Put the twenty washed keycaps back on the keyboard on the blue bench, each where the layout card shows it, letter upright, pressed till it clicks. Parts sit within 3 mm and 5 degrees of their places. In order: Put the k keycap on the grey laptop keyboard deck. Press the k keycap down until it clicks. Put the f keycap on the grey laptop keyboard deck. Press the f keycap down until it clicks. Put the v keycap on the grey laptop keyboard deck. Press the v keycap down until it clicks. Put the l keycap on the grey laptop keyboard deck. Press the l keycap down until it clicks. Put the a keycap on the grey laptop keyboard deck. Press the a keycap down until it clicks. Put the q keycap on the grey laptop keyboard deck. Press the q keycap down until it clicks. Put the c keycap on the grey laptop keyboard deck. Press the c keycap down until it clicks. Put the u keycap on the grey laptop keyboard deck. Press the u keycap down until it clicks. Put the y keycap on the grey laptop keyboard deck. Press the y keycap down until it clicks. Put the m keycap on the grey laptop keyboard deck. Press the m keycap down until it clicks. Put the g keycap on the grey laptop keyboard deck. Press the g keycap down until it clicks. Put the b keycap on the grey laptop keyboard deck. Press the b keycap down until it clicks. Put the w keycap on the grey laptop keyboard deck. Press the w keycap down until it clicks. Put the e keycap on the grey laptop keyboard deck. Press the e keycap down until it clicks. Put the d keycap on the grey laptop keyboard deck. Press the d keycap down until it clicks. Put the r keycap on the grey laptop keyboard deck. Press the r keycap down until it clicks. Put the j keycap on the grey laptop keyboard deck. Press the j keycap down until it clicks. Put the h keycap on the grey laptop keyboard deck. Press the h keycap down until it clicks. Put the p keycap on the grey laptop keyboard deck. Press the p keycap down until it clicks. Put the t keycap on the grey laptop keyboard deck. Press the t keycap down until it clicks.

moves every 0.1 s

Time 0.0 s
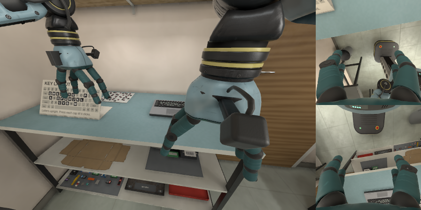C528 R516538279500600500405500530112t519434631i519566631m481566631r481434631e581503244 L439529324500600500595500469112t519566631i519434631m481434631r481566631e403503262 E518528

R501500499 L501499499
R501498499 L501498499
R501494499e500495500 L501494499e500495500
R500489498e500489500 L500489498e500489500
R500483498e500482500 L500482498e499482500
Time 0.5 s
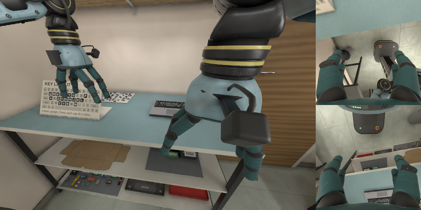C528 R516538279500600500405500530112t519434631i519566631m481566631r481434631e580503244 L439529324500600500595500469112t519566631i519434631m481434631r481566631e403503262 E518528

R500477498e500478500 L500477498e500477500
R501472499e499475500 L501471499e502474501
R501469499e499474500 L501468499e503473501
R501471499e499474501 L501470499e502473501
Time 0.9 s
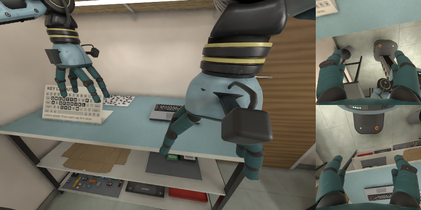C528 R516537279500600500405500530112t519434631i519566631m481566631r481434631e580503244 L438528324500600500595500469112t519566631i519434631m481434631r481566631e404502262 E518528

R501471499e499474501 L501471499e501473501
R500473499e500474501 L501473498e500474500
R500473499e500474500 L501473498e500474500
R501475498e500475500 L501475498e500474500
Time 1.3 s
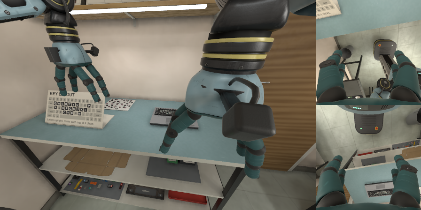C528 R516536280500600500405500530112t519434631i519566631m481566631r481434631e580502244 L439528324500600500595500469112t519566631i519434631m481434631r481566631e404501262 E518528

R501474498e500475500 L500474499e501475501
R501475498e500476500 L500475499e500475501
R500474499e500475500 L501474499e501475501
R500476499e500475501 L501475498e500475500
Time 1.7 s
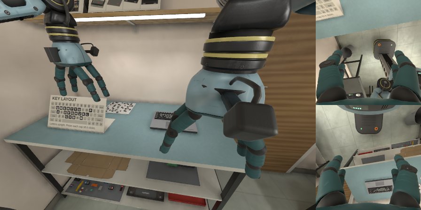C528 R516536279500600500405500530112t519434631i519566631m481566631r481434631e580503244 L438528324500600500595500469112t519566631i519434631m481434631r481566631e404502262 E518528

R501475499e500475501 L501474498e500474500
R501475498e501475500 L501474498e500474500
R501474498e500475500 L501473499e500474501
R501475498e500475500 L501474499e500475501
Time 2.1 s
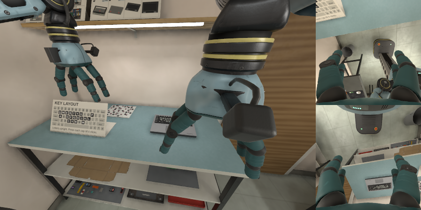C528 R516536279500600500405500530112t519434631i519566631m481566631r481434631e580503244 L439528324500600500595500469112t519566631i519434631m481434631r481566631e404502262 E518528

R501474499e500475500 L500474499e500475501
R501475499e500475500 L500475498e500475500
R500474499e500475501 L501474498e500475500
R500475498e500475501 L501475498e500474500
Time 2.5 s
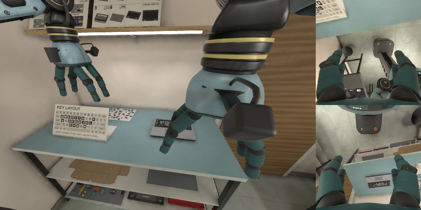C528 R516536279500600500405500530112t519434631i519566631m481566631r481434631e580502244 L438528324500600500595500469112t519566631i519434631m481434631r481566631e404501262 E518528

R501476498e501475501 L501476499e500474500
R501480498e502475500 L501479499e498475500
R501485499e502480500 L501484498e498481500
R501490499e501488500 L501490498e498488500
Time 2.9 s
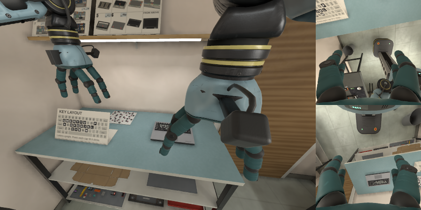C528 R516538279500600500405500530112t519434631i519566631m481566631r481434631e580503244 L439529324500600500595500469112t519566631i519434631m481434631r481566631e403503262 E518528

R501495499
hold
hold
hold
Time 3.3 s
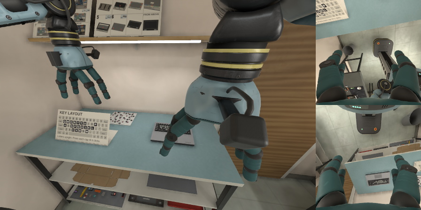C528 R516538280500600500405500530112t519434631i519566631m481566631r481434631e581504244 L439530324500600500595500469112t519566631i519434631m481434631r481566631e403503262 E518528

B500503495
B499507487
B498513478
B498518469
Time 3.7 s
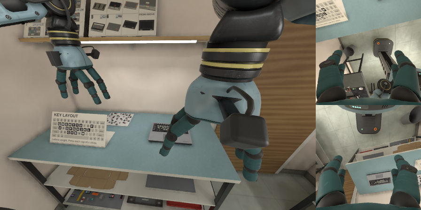C528 R516538279500600500405500530112t519434631i519566631m481566631r481434631e580504244 L438529324500600500595500469112t519566631i519434631m481434631r481566631e402503262 E518528

B498522461
B497526454
B497530446
B497534439
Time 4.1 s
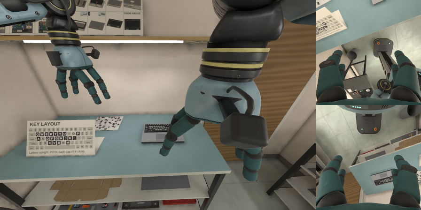C528 R516538280500600500405500530112t519434631i519566631m481566631r481434631e581504246 L439530324500600500595500469112t519566631i519434631m481434631r481566631e404503260 E518528

B497537434
B496540430
B496543425
B497544422
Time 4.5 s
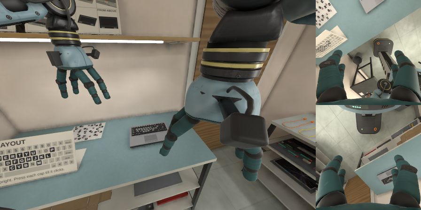C528 R516538280500600500405500530112t519434631i519566631m481566631r481434631e582504247 L439530324500600500595500469112t519566631i519434631m481434631r481566631e404503259 E518528

B497545420
B497546418
B497547418
B496546419
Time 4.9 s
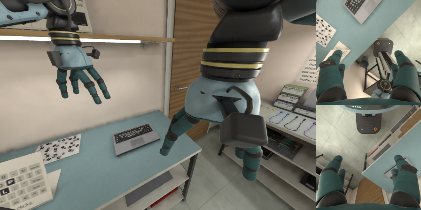C528 R516538280500600500405500530112t519434631i519566631m481566631r481434631e582504246 L439530324500600500595500469112t519566631i519434631m481434631r481566631e404503259 E518528

B496545420
B497544423
B497542427
B497539431
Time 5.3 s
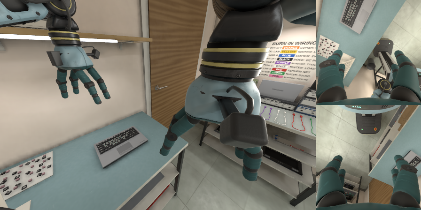C528 R516538280500600500405500530112t519434631i519566631m481566631r481434631e582504246 L439530324500600500595500469112t519566631i519434631m481434631r481566631e404503260 E518528

L501499499 B497536436
B497532442
B497528449
B497525456
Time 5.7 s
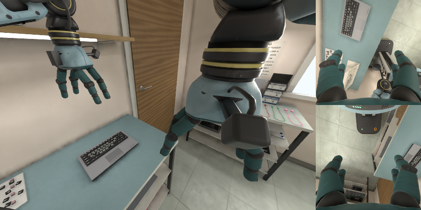C528 R516538279500600500405500530112t519434631i519566631m481566631r481434631e582504245 L439530324500600500595500469112t519566631i519434631m481434631r481566631e404503260 E518528

B498520464
B498515473
B499511482
B499506490
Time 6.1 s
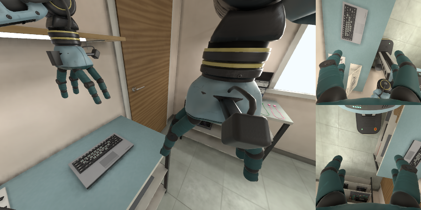C528 R516538279500600500405500530112t519434631i519566631m481566631r481434631e581504244 L439530324500600500595500469112t519566631i519434631m481434631r481566631e404503262 E518528

hold
hold
hold
hold
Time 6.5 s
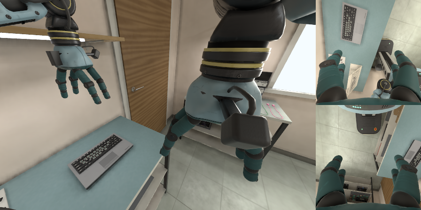C528 R516538279500600500405500530112t519434631i519566631m481566631r481434631e580504244 L439529324500600500595500469112t519566631i519434631m481434631r481566631e403503262 E518528

hold
hold
hold
hold
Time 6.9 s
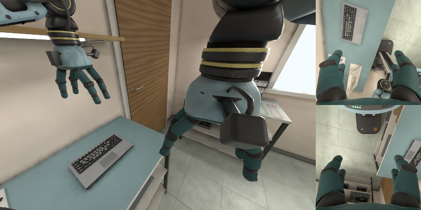C528 R516538279500600500405500530112t519434631i519566631m481566631r481434631e581503244 L438530324500600500595500469112t519566631i519434631m481434631r481566631e403503262 E518528

E502500
E516504
E544511
E578519
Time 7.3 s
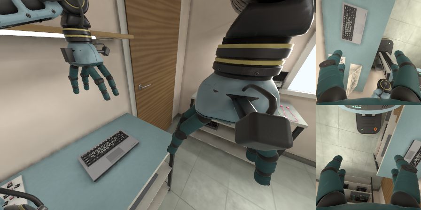C529 R522537277500600500408500540112t519434631i519566631m481566631r481434631e582503235 L449529329500600500592500460112t519566631i519434631m481434631r481566631e407502272 E524529

E609527
E630532
E639534
E634533
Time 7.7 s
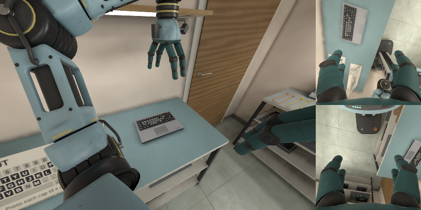C537 R545534258500600500443500582112t519434631i519566631m481566631r481434631e575500190 L510526340500600500557500418112t519566631i519434631m481434631r481566631e445499312 E556537

E617528
E587521
E551512
hold
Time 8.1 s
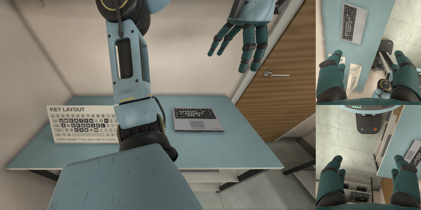C542 R553532239500600500475500597112t519434631i519566631m481566631r481434631e557498166 L550524329500600500524500403112t519566631i519434631m481434631r481566631e479497326 E576542

hold
hold
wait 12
L496501498500499500500t500493500i500507500m500507500r500493500
L491504498500497500500t500488500i500512500m500512500r500488500
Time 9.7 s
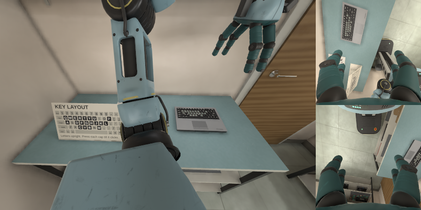C542 R554532238500600500477500597112t519434631i519566631m481566631r481434631e556497165 L551524328500600500523500403112t519565631i519435631m481435631r481565631e480497327 E577542

L481509498500494500500t500488500i500512500m500512500r500488500
L471514499500491501500t500489500i500511500m500511500r500489500
L460519499500488501500t500489500i500511500m500511500r500489500
L454523500500485501500t500489495i500511497m500511497r500489497
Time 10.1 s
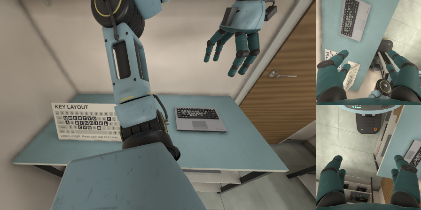C542 R553532238500600500477500597112t519434631i519566631m481566631r481434631e556497165 L543528328499600500532500405084t519549631i519449631m481449631r481551631e471501329 E577542

L451525501499484502500t500489489i500511492m500511492r500489492e456527508
L450526503499483502500t500483482i500513486m500513486r500487486e456529504
L450526505499483502500t500486485i500516483m500516483r500484483e456531500
L450526507500483502500t500489489i500513486m500513486r500487486e456532496
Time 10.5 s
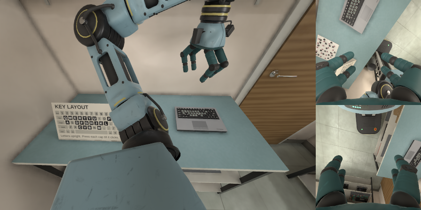C542 R554532238500600500477500597112t519434631i519566631m481566631r481434631e556498165 L526538329499600498551499414049t519530615i519465620m481465620r481535620e455511331 E577542

L450526511500483502500t500491494i500510490m500510490r500490490e457530489
L450526515499483503500t500492497i500508494m500508494r500492494e458528482
L450526518499483503500t500491498i500508496m500508496r500492496e460527477
L450526522499483502500i500509498m500509498r500491498e463525472
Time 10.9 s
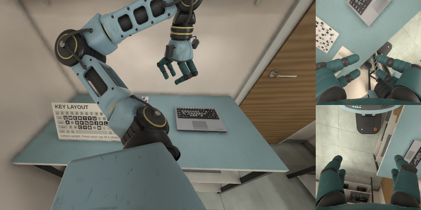C542 R554532238500600500477500597112t519434631i519566631m481566631r481434631e556498165 L511546333498600497565499424030t519522610i519475610m481475610r481525610e440522326 E577542

L450526527500483502500t500494499i500506499m500506499r500494499
L450526531500483502500t500496500i500505500m500505500r500495500
L450526536500483502500t500499500i500501500m500501500r500499500e478524478
L451526540500483502500t500497499i500505498m500505498r500495498e483529487
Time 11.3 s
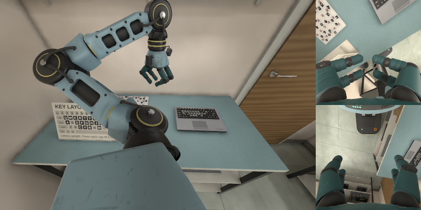C542 R554532238500600500477500597112t519434631i519566631m481566631r481434631e557498165 L492557345498600495581499441016t519515609i519483609m481483609r481517609e430531316 E577542

L451526545500483502500t500499500i500503500m500503500r500497500e489531495
L452526549500483502500t500497499i500504498m500504498r500496498e493527499
L452526552500483502500t500500501i500499501m500499501r500501501e497520502
L451526555500483502500i500500501m500500501r500500501
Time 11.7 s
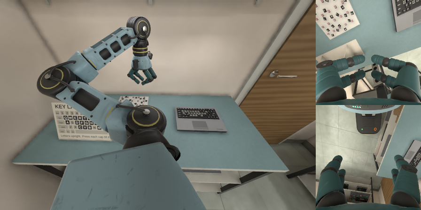C542 R554532238500600500477500597112t519434631i519566631m481566631r481434631e557498165 L475566361498600492591498459010t519513608i519486608m481486608r481514608e427541315 E577542

L451527559500484502500
L451527562500484502500t500501500
L451527565501483502500e515489522
L452526566501483502500
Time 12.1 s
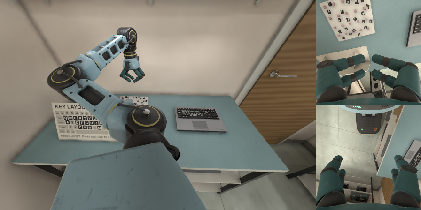C542 R554532238500600500477500597112t519434631i519566631m481566631r481434631e557498165 L459576383500599489597498478012t519514609i519486609m481486609r481514609e430541321 E577542

L455523561502484502500
L461520553502487502500
L471514538502491502500
L481509525502494502500
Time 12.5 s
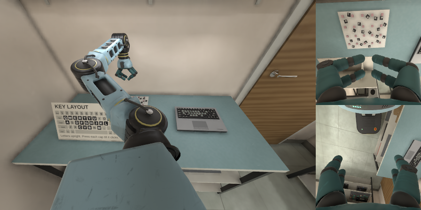C542 R554532238500600500477500597112t519434631i519566631m481566631r481434631e557498164 L445583402501599488600498494012t519514609i519486609m481486609r481514609e440540332 E577542

hold
L495500504
hold
hold
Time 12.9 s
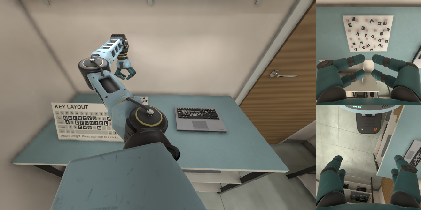C542 R554532238500600500477500597112t519434631i519566631m481566631r481434631e557498164 L443585405500599489600499497012t519514609i519486609m481486609r481514609e442540335 E577542

hold
hold
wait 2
L499498498
hold
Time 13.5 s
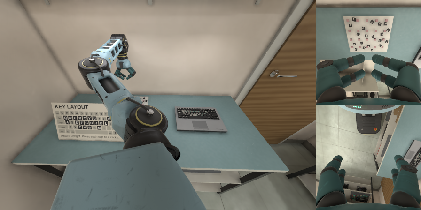C542 R554532238500600500477500597112t519434631i519566631m481566631r481434631e557498164 L443584405500599490600500497012t519514609i519486609m481486609r481514609e442540335 E577542

hold
hold
L502503497499496500500
L507508496499492500500
L515519493498483500500
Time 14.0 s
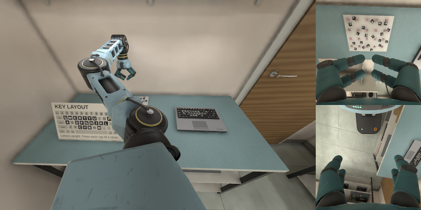C542 R554532238500600500477500597112t519434631i519566631m481566631r481434631e557498164 L444586405500599489600500501012t519514609i519486609m481486609r481514609e441540335 E577542

L522529491497474500500
L530541489496464499500
L536548488495458498500e495521499
L538552488495454497500e495524499
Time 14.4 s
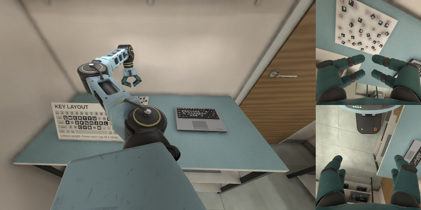C542 R554532238500600500477500597112t519434631i519566631m481566631r481434631e557498164 L453599402505599486592500539012t519514609i519486609m481486609r481514609e439545334 E577542

L539553489495452496500
L538554490496452495500
L537553490496453494500
L533547491497457494500
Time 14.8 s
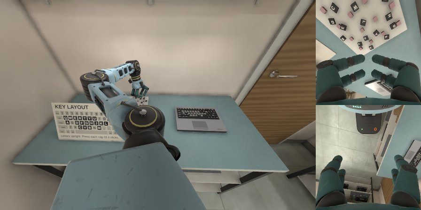C542 R554532238500600500477500597112t519434631i519566631m481566631r481434631e557498164 L467618399518597487556500583012t519514609i519486609m481486609r481514609e438552332 E577542

L527540493498463495500e496516495
L519529495499473496500
L512519496500482497500
L506512498
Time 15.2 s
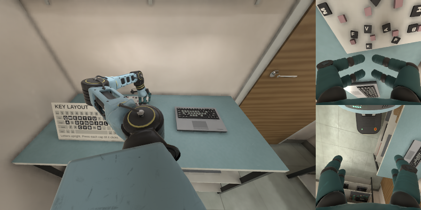C542 R554532238500600500477500597112t519434631i519566631m481566631r481434631e557498164 L475630397526596493523501597012t519514609i519486609m481486609r481514609e437557331 E577542

L502508498
L500505499
hold
hold
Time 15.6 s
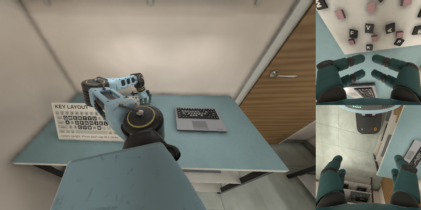C542 R554532238500600500477500597112t519434631i519566631m481566631r481434631e557498164 L476633397527596494520500598012t519514609i519486609m481486609r481514609e437557331 E577542

hold
hold
L500508500500498500500
L500517501500496500500
L500519502501496500500
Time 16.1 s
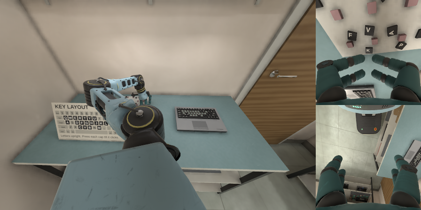C542 R554532238500600500477500597112t519434631i519566631m481566631r481434631e557498165 L476636397528596495517500599012t519514609i519486609m481486609r481514609e437558331 E577542

L500515500
L500508499
L500503499t500495500i500505500m500505500r500495500
L500500499500500500500
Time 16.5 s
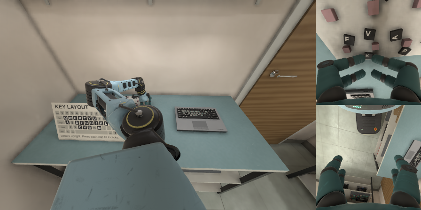C542 R554532238500600500477500597112t519434631i519566631m481566631r481434631e557498164 L476639398527596496516500599009t519512609i519487609m481488609r481512609e438559332 E577542

Lt500495500i500505500m500505500r500495500
Lt500501500i500500499m500505500r500495500
Lm500505500r500495500
Lt500499499i500501499m500500499r500500499
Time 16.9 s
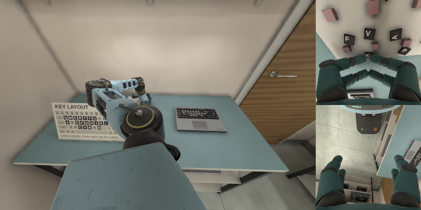C542 R554532238500600500477500597112t519434631i519566631m481566631r481434631e556498165 L476639398527596496516500599007t519511609i519489609m481493609r481507609e438559332 E577542

Lt500497499i500504498m500501498r500499498
Lt500496498i500505498m500502497r500498497
Lt500496498i500506497
Lm500503498r500497498
hold
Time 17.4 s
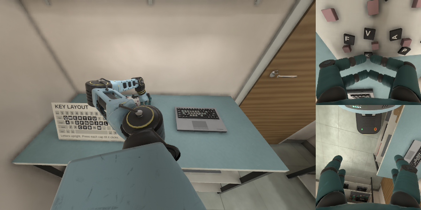C542 R554532238500600500477500597112t519434631i519566631m481566631r481434631e556498165 L476639398527596496516500599006t519510609i519489609m481493607r481507607e438559332 E577542

hold
L499496499
L500491499
L505484498500502500500i500505497m500502499r500498499e498497498
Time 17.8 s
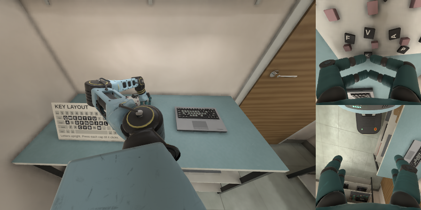C542 R554532238500600500477500597112t519434631i519566631m481566631r481434631e557498164 L476638398527596496516500599006t519510609i519489609m481494607r481506607e438559332 E577542

L512479495500505500500t500498499i500504498m500501500r500499500e499497499
L526477491500511500500m500499500r500501500
L540477487500517500500
L555477483500523500500
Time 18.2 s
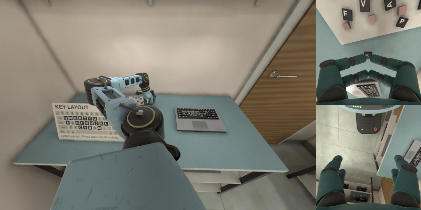C542 R554532238500600500477500597112t519434631i519566631m481566631r481434631e557498164 L486631395526596492530500595006t519510609i519489609m481493608r481507608e438557333 E577542

L565477480500527500500e520496519
L570477479500529500500
L572477478500530499500i500504497m500502499r500498499
L571479478499530500500m500501500r500499500
